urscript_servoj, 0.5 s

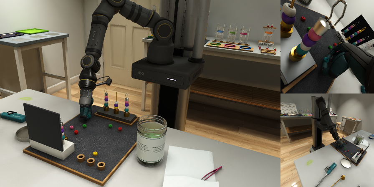R joints 55 58 39 104 -141 -3 81, 526 -90 753, 5 2 -100, 93 37 5, 5, tips 15 25 90, 15 50 91, 6 36 59. Torso joints 527. Base. Camera 1122 429 1201, -82 -41 -40, -46 89 4
servoj([0.9624, 1.0192, 0.6756, 1.8134, -2.4565, -0.0578, 1.4055])
rq_move(238)
set_thumb([0.015, 0.025, 0.090])
set_index([0.015, 0.050, 0.091])
set_middle([0.006, 0.036, 0.059])
set_torso([0.527])
set_base([0.000, 0.000, 0.0000])

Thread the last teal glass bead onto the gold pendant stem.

servoj([0.8885, 0.6041, 0.6057, 1.9607, -2.3449, -0.2715, 1.5312])
rq_move(248)
set_thumb([0.015, 0.027, 0.090])
set_index([0.015, 0.047, 0.090])
set_middle([0.006, 0.036, 0.057])
